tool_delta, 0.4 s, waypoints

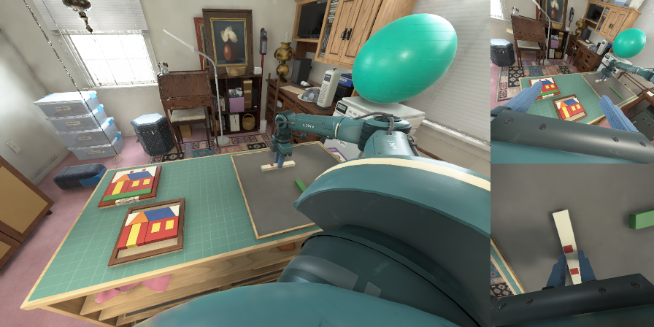R 152 465 579, 0 100 0, 24 0 -97, 22. L -438 109 103, 33 33 88, 94 -8 -33, 110. Base. Head -43 39. Camera 1355, 0 63 78, 100 0 0

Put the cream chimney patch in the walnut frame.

R489503468501500492490 B500500500
